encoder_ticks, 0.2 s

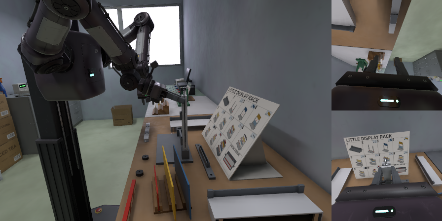R joints 121 36 -130 134 -46 -60 -14, 524 -108 265, 91 11 -41, 12 -99 0, 24. L joints 126 10 -144 131 -74 17 -75, 313 286 165, -10 66 -74, -99 -14 0, 46. Torso joints 790. Base. Camera 536 -811 416, -10 96 -26, 99 9 -5
3429,2460,568,3569,1525,1362,1887,24,3487,2161,408,3533,1205,2244,1191,46,790,0,0,2048

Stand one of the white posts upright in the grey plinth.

3424,2455,557,3565,1542,1352,1877,0,3486,2161,409,3534,1205,2244,1192,46,790,0,0,2048
